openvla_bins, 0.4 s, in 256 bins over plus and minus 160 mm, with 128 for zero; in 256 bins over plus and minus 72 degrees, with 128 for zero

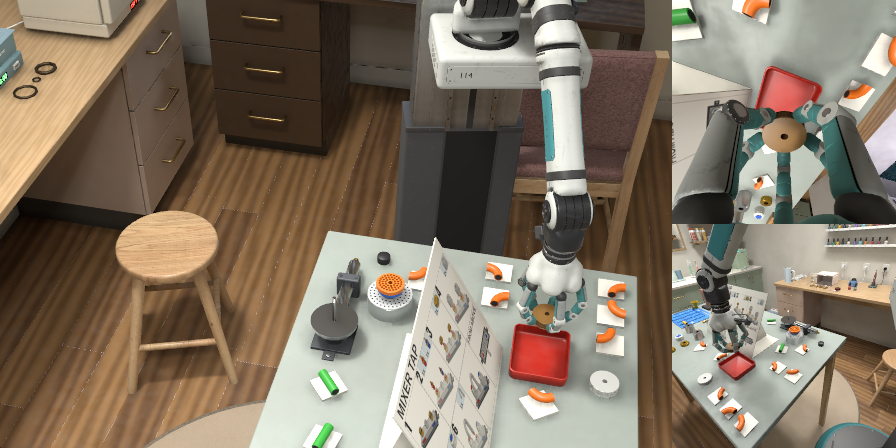R 395 167 1810, 0 76 65, 68 48 -56, 46, tips 0 -29 146, 29 -9 147, 19 26 147, -19 25 147, -30 -10 147. Base. Camera 1419, 0 -76 -65

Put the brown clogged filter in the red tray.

130 133 129 128 130 129 50 128 128 128 128 128 128 128 128 128 128 128 128 128 128 128 128 128 128
